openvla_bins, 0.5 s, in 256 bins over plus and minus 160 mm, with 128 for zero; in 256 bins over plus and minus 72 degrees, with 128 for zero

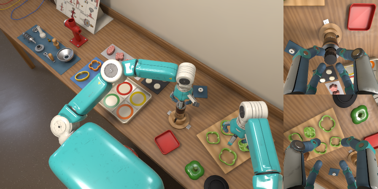R 373 165 949, 6 51 86, -77 -52 37, 58, tips 0 -35 123, 36 0 123, 0 36 123, -36 0 123. L 183 32 1093, 6 52 85, -26 84 -48, 34, tips 0 24 123, 24 0 123, 0 -24 123, -24 0 123. Base. Camera 1166, -6 -51 -86

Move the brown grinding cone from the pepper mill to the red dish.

128 128 128 128 128 128 116 128 128 128 128 128 128 128 128 128 128 128 128 128 128 127 134 180 215 52 128 124 128 125 128 128 128 131 128 132 128 128 128 128 128
